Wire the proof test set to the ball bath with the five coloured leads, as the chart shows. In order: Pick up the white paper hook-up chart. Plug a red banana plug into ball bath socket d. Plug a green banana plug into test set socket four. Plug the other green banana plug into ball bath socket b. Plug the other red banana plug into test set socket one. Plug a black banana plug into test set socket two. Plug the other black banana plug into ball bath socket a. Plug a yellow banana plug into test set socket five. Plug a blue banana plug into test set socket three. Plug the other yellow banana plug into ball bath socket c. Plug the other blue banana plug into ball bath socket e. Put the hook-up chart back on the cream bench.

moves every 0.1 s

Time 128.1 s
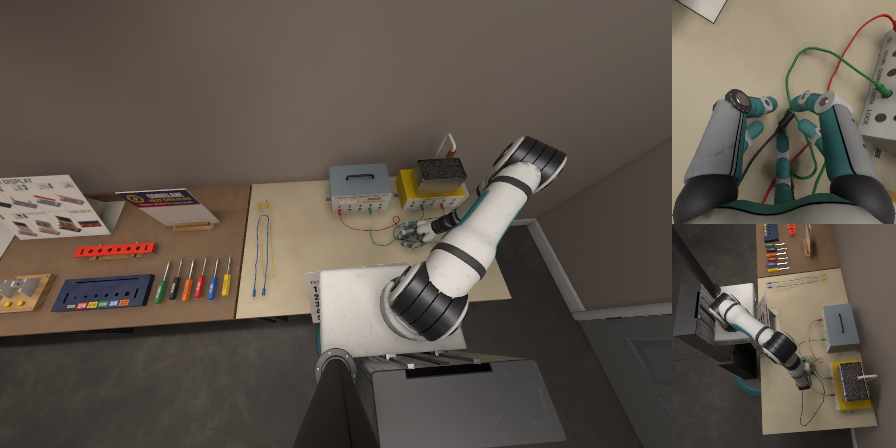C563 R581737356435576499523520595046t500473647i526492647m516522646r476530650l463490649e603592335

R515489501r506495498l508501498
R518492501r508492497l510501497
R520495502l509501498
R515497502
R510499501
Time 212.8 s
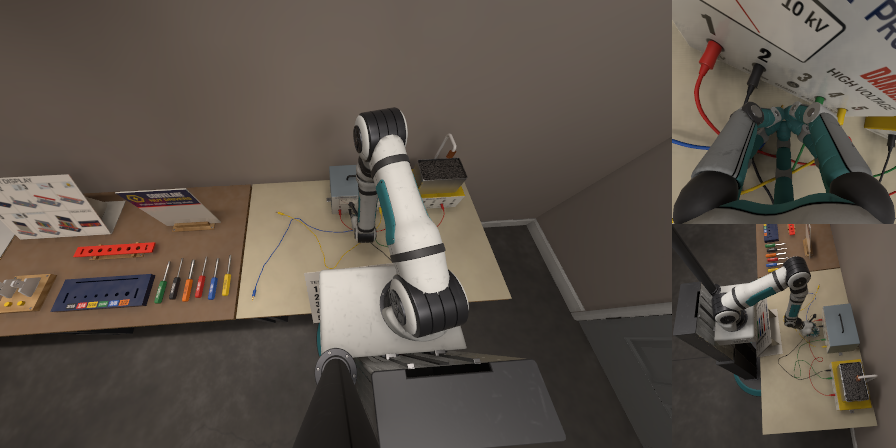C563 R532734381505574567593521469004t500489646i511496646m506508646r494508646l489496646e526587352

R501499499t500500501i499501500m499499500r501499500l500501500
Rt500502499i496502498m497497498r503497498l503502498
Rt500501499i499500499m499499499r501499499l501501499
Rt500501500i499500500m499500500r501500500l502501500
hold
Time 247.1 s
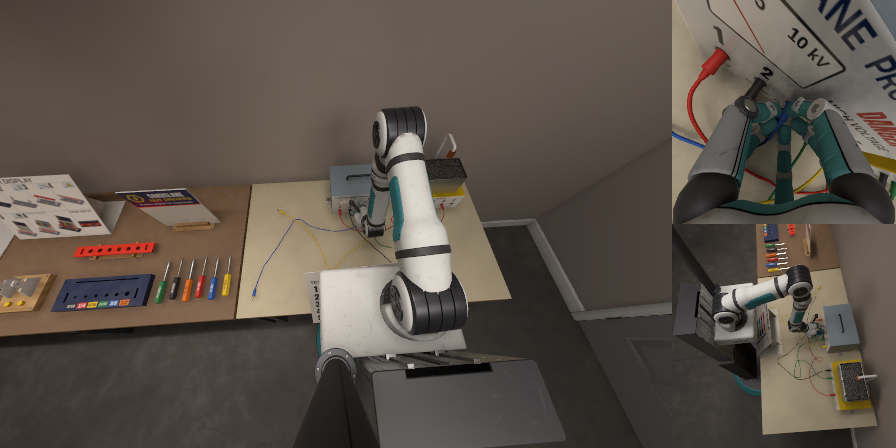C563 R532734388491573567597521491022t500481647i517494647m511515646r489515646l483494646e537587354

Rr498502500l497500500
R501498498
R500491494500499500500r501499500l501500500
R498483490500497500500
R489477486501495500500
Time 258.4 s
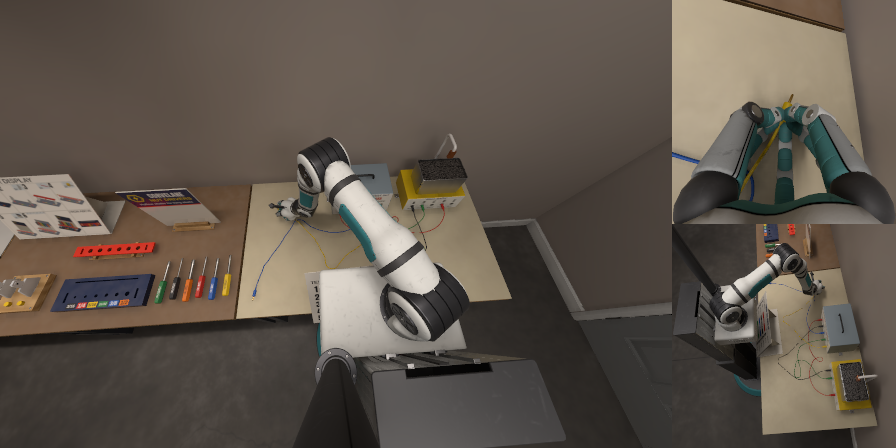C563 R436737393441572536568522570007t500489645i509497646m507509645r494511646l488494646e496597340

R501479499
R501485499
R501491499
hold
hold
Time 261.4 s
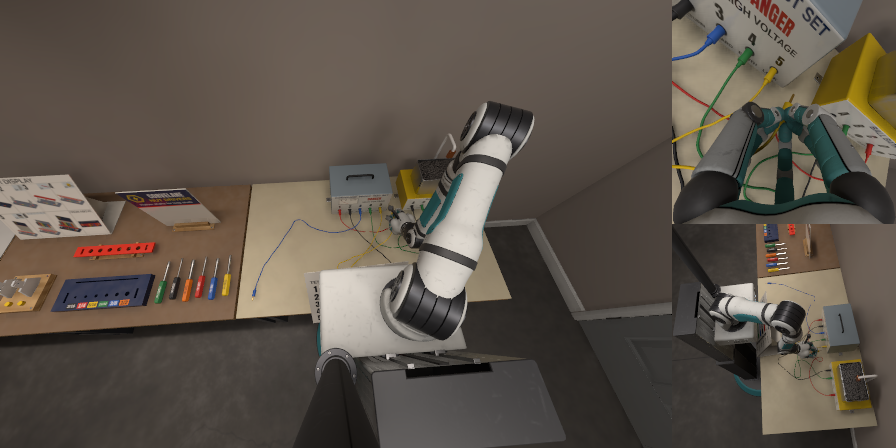C563 R571723376491569572597524489007t500489646i509497646m507509645r494511646l488494646e580578344

R561506501500504499500
R560507502500503499500
R559508504500503500500
R559510506500503500500
R554511509
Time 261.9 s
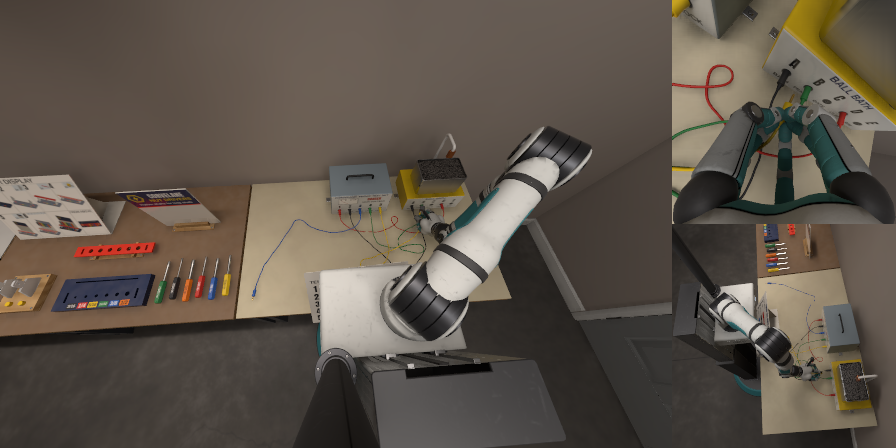C563 R605728379495569572596524484007t500489646i509497646m507509645r494511646l488494646e603582331

R547512511500501499500
R537511514
R527510515500501500500
R517508515
R510506513
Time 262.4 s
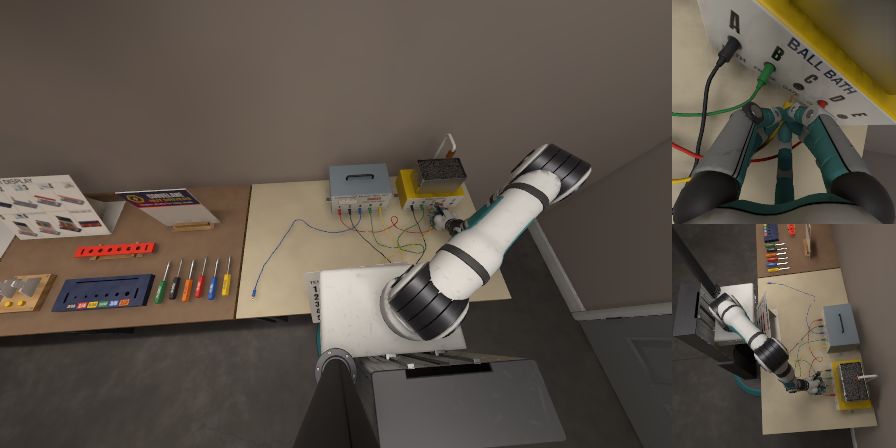C563 R621734387496569572596524483007t500489646i509497646m507509645r494511646l488494646e609590328

R504503509
R500500505
hold
hold
hold
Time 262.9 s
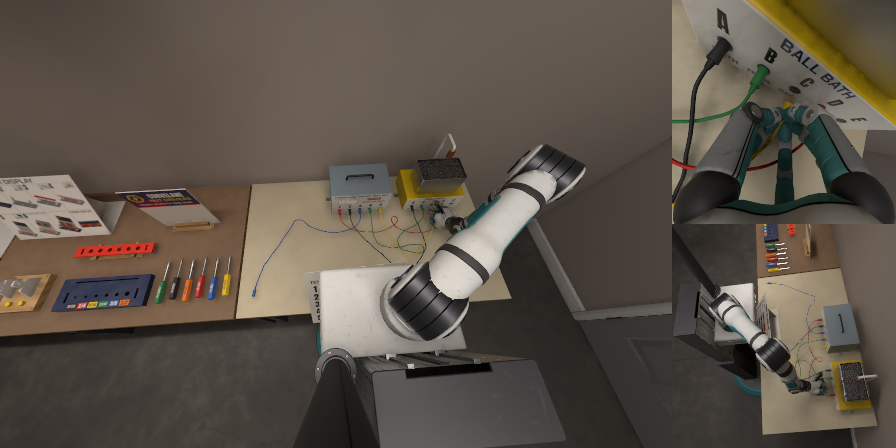C563 R621735389496569572596523483007t500489646i509497646m507509645r494511646l488494646e609592329

hold
hold
R498499499
hold
hold
R499499499
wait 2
R499497500
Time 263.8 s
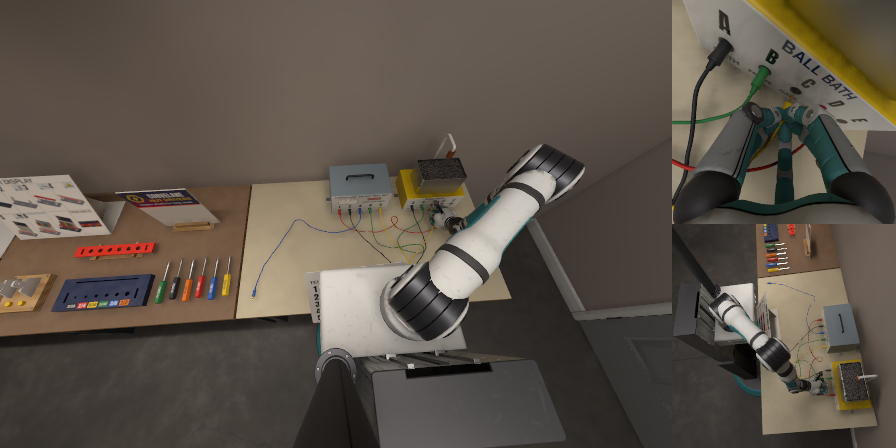C563 R621735389496569572596523483007t500489646i509497646m507509645r494511646l488494646e609592329

R499496501501499500500
R499496501501498500500
hold
R500498500
R500499501
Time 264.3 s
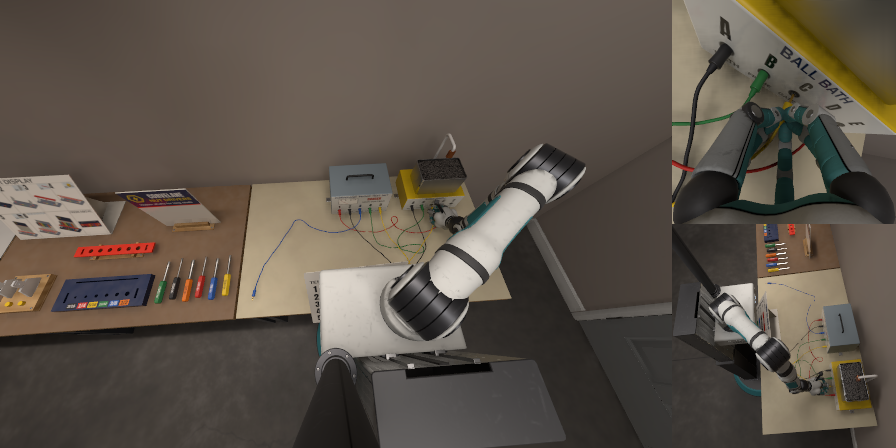C563 R621734390495568573596524485007t500489646i509497646m507509645r494511646l488494646e609591329

R500500502
R500501501
R500500501
R499498502
hold
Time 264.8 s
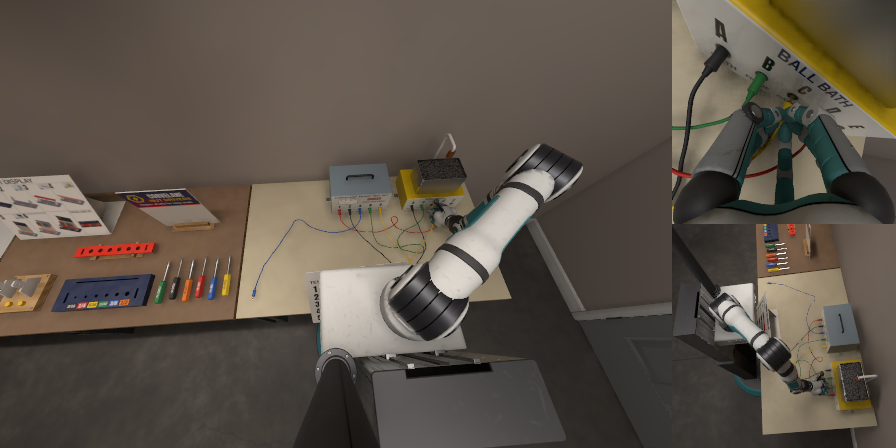C563 R621734392495568573596524485007t500489646i509497646m507509645r494511646l488494646e608592330

hold
hold
R500499501
R499499504501499500500
R499498506
R499497508
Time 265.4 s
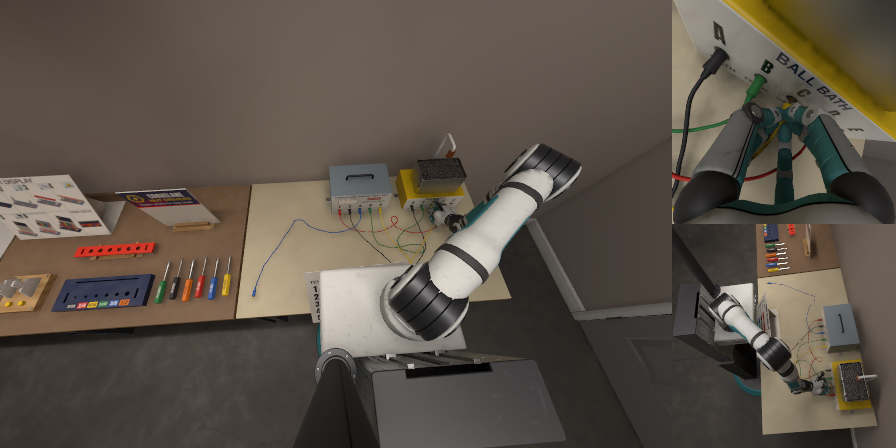C563 R621734393494568573596524486007t500489646i509497646m506509645r494511646l488494646e608592331

R499497509
R499498509
R499497511
R499497512
R499497512501500499500
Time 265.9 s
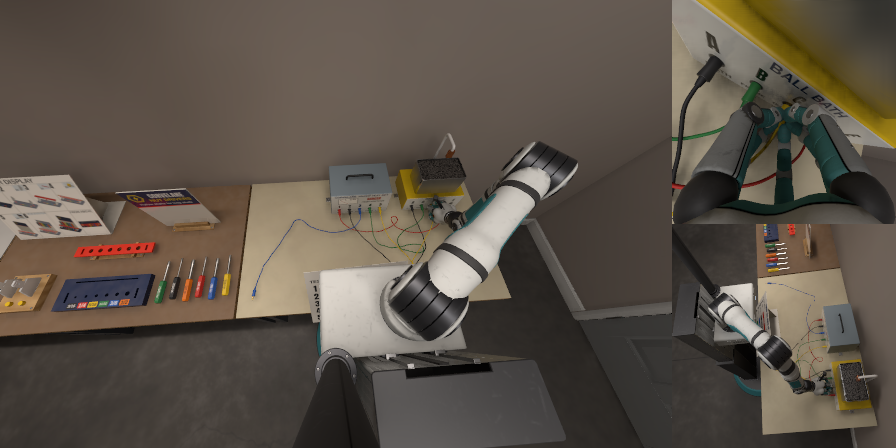C563 R621733396494569573596524485008t500490645i509497646m506509645r492512647l486495647e606592332

R499498510
R499498509
R499499509
Rt500501499i497500498m500498499r504494497l506502497
R498500508
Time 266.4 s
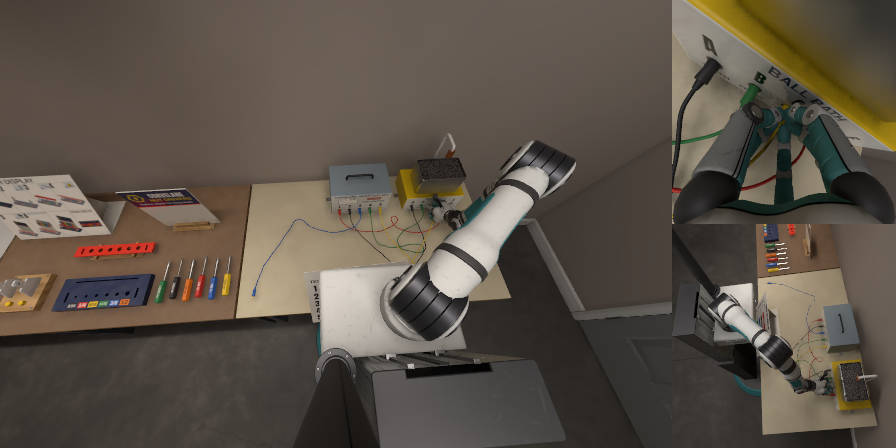C562 R621734397495569572596523485008t500490645i509497646m505509645r491513647l486495647e606592333

hold
R499500508i497501499
R500500503
R500501499
R499501497i497501498
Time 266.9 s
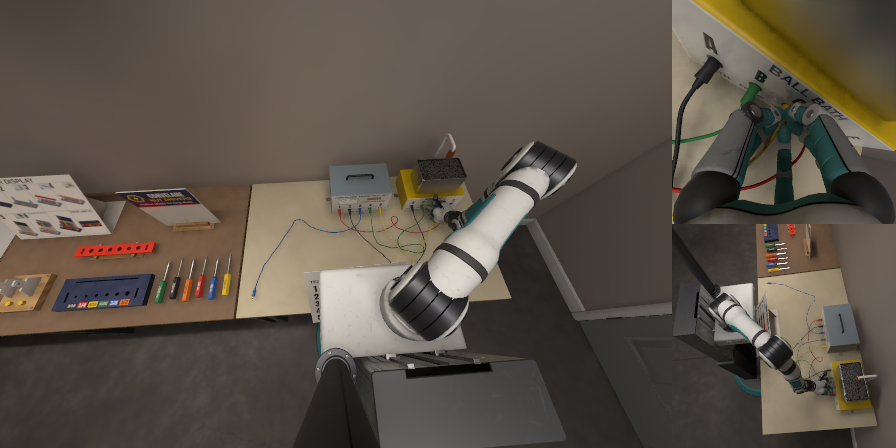C563 R621734396495569573596523485009t500489645i510497646m506510645r492512647l487494646e606592332

R499500495
Rt500503498i494502496m497495497r504491495l508504496
Rt500504498l507504496
hold
R499499498r503492496
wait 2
Rt500502499i495501497m498497498r502493496l505504497
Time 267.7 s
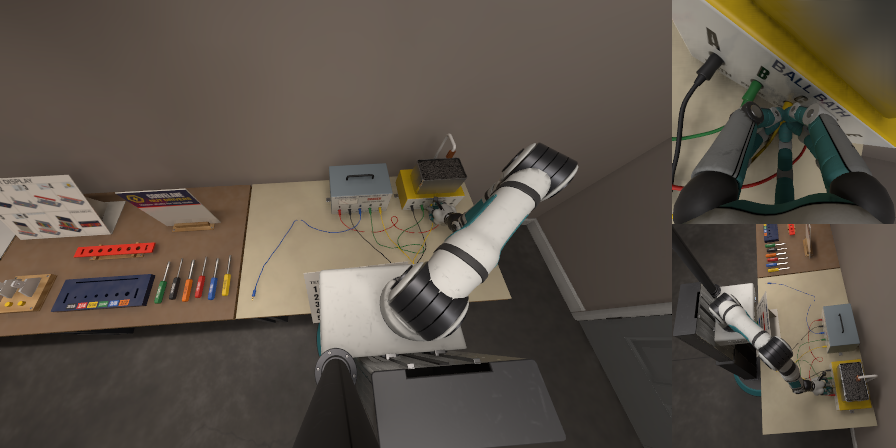C563 R621734394494568573596523486007t500490645i510497645m506509645r494511646l489494646e607593331

Rt500497500i501499499m501501500r499498498l500502499
Rt500492501i508497501m505506501r495503500l494500500
Rt500491501i509497501m505507501r494505500l492499500
Rr494505501l492499501
Rr495504501
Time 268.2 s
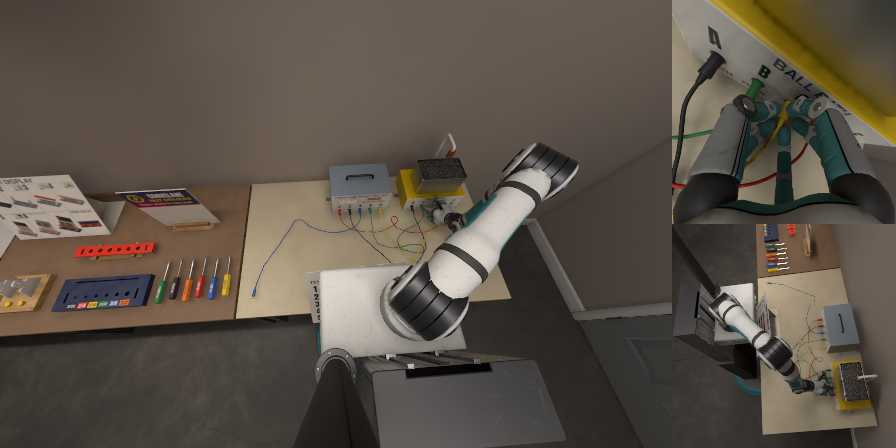C563 R621734394494568573596523486023t500480646i518494646m511515646r488516646l481494646e607593331

Rm501502501r498501501l498500501
hold
R499495496500498500500r501499500
R497487491500495500500l501500500
R491482485500490500500
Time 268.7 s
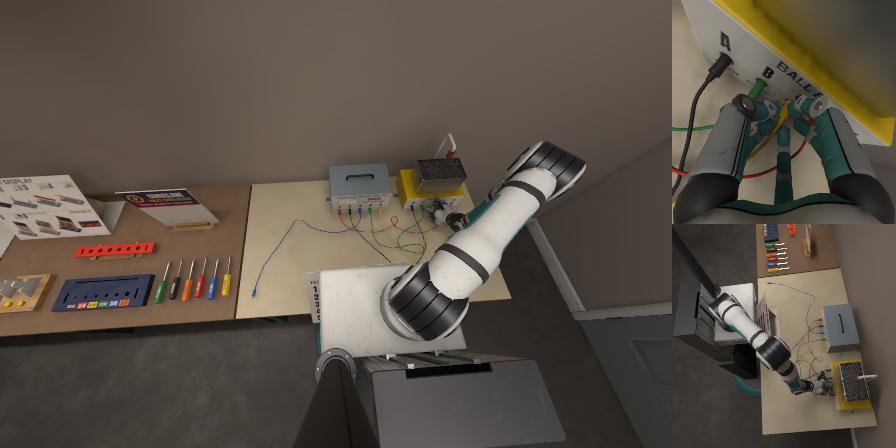C563 R620731392490568573597523491025t500480646i519494646m512517647r488517647l480494647e608590330

R481480481500486500500
R470482478500483500500
R460486477499480500500
R454490477499478500500
R451492478500478500500
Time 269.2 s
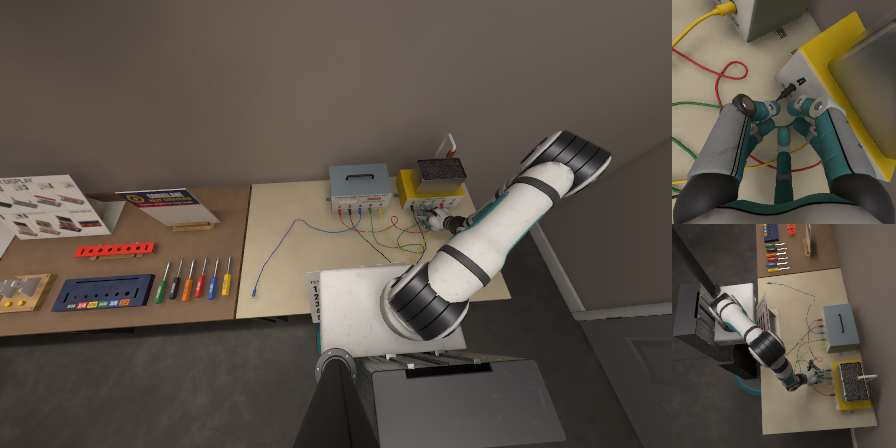C563 R600723380466569564594523525025t500480646i519494646m512517647r488516647l481494647e607581326

R449495479500479500500
R448497480499479500500
R447498481499478500500
R447498482500478500500
R448498482500479500500
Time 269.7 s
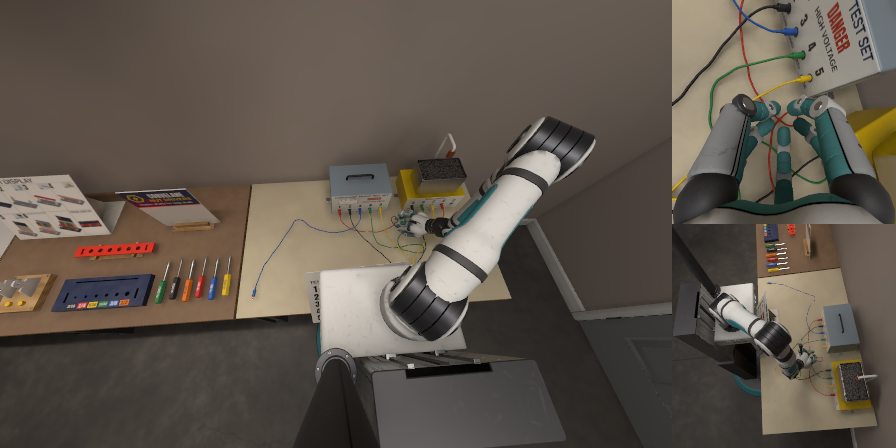C563 R571722369445570546577522560025t500480646i519494646m512517647r488516647l481494647e600577331

R448499482499480500500
R448500482499480500500
R447500483500479500500
R447500483500479500500
R448500483500480500500
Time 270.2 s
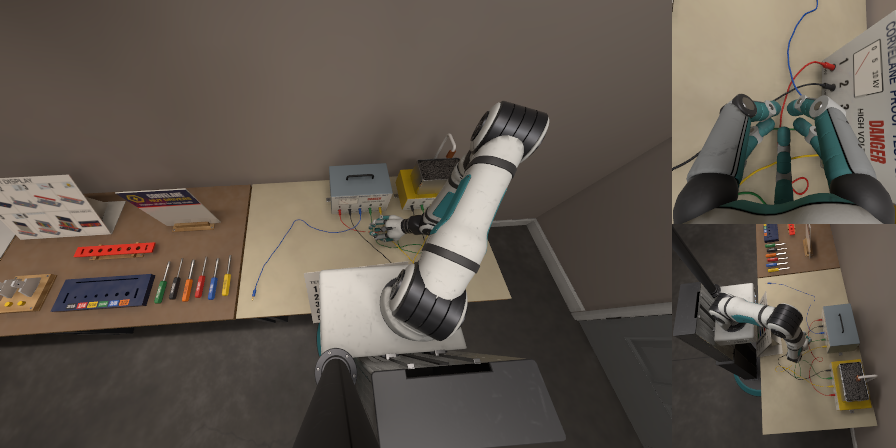C563 R541722359432571520549522585025t500480646i519494646m512517647r488516647l481494647e584576341

R448499483500480500500
R447499483500480500500
R447500483500480500500
R447501483500480500500
R448501483500480500500
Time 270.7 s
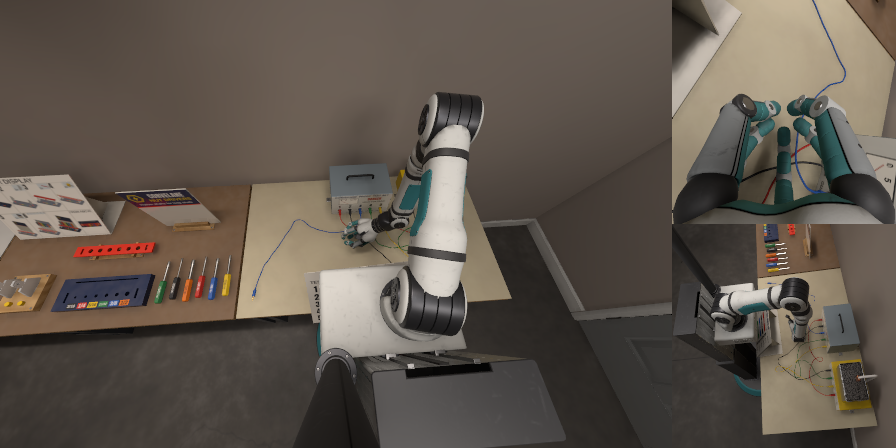C563 R512723348430571493513522597025t500480646i519494646m512517647r488516647l481494647e559576349

R448500483500480500500
R448500484500480500500
R448500484500480500500
R448501483501480500500
R448501483501480500500
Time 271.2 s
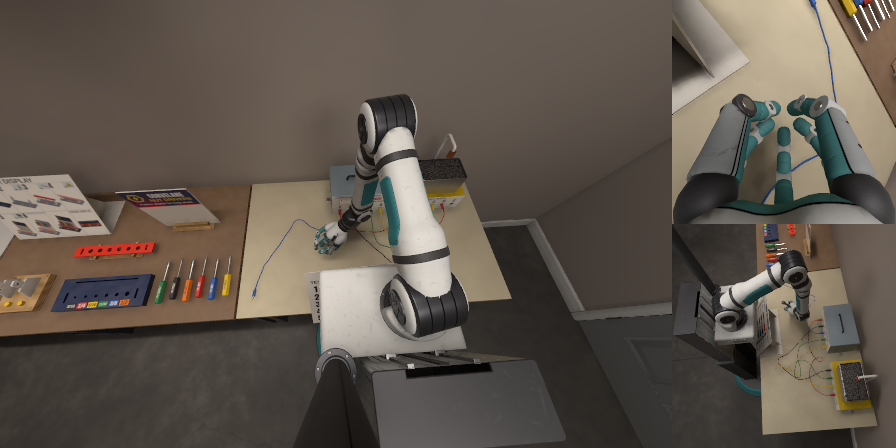C563 R483724339439572468476521595025t500480646i519494646m512517647r488516647l481494647e528577348

R448500483500480500500
R448500483500480500500
R448501483501480500500
R448502482501480500500
R448502482500480500500
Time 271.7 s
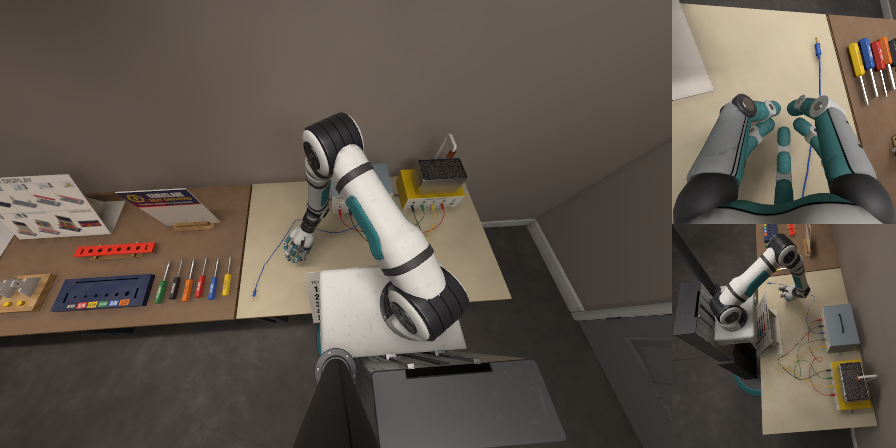C563 R454725328457573448441521578025t500480646i519494646m512517647r488516647l481494647e501581338

R448502482500480501500
R449503481501480501500
R450504480501479500500
R453505480501480500500
R459507481501482500500
